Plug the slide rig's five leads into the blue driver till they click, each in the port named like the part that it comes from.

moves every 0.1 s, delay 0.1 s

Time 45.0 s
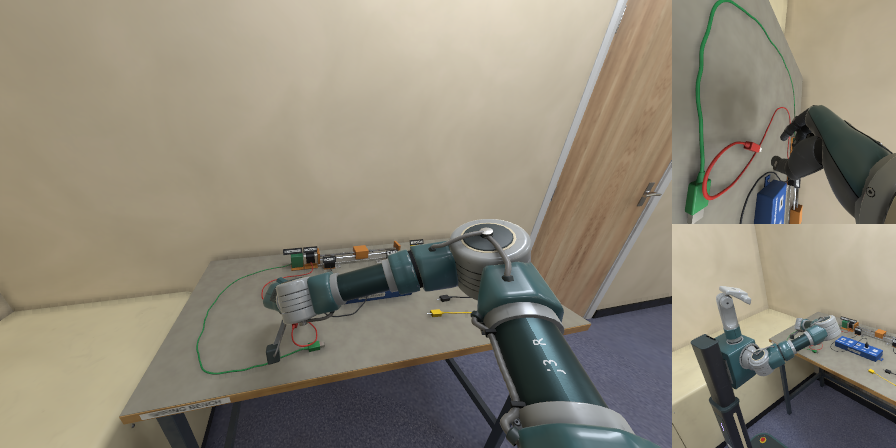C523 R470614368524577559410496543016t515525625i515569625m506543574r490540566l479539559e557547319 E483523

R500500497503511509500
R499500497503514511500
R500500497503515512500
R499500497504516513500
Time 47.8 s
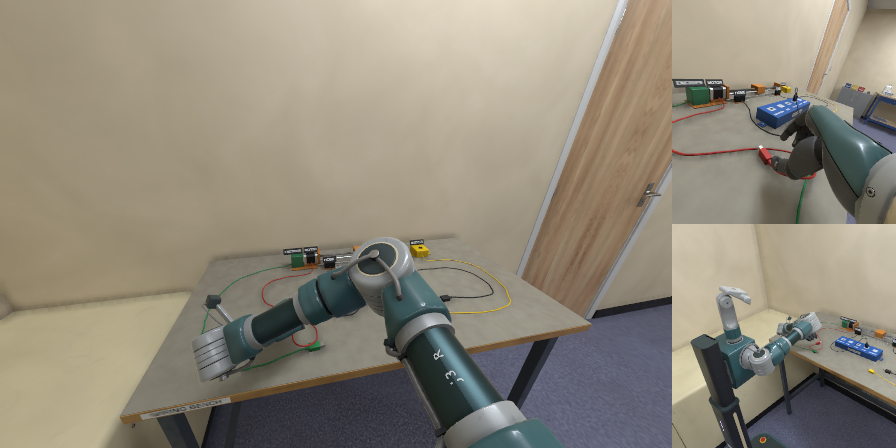C523 R471617361508578562582460540016t515525625i515569625m506543574r490540566l479539559e520555321 E483523

R500501497503516513500e489498497
R500500497504516513500e490496497
R500500496504516513500e490493496
R499500496503516513500e492496497
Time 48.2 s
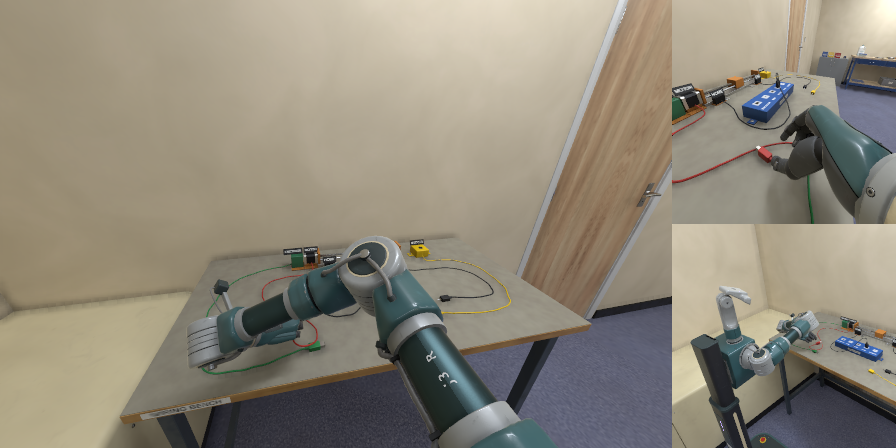C523 R471617361508577564595474520016t515525625i515569625m506543574r490540566l479539559e517554320 E483523

R499500496503515513500e494498498
R500501497503514512500e496496498
R500501497502512510500
R499500497502510508500
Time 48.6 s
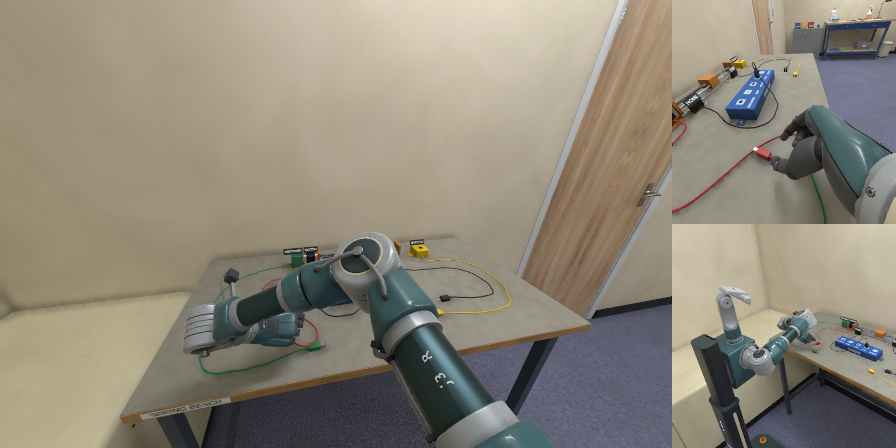C523 R471617360508575566600494496016t515525625i515569625m506543574r490540566l479539559e514551319 E483523

R500500498501507506500
R500499499501504504500
hold
hold
